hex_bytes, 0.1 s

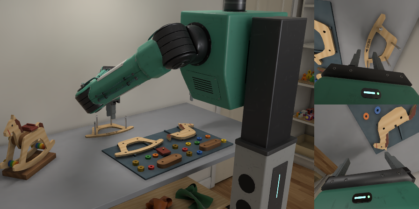R 240 496 1671, -1 100 0, -95 -1 -32, 110. L -217 566 1577, 1 100 0, -56 1 83, 37. Base. Camera 673, 1 31 95, 100 -2 0

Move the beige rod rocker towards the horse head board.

8008008008008008000007E681B81080A805821A9C800800800
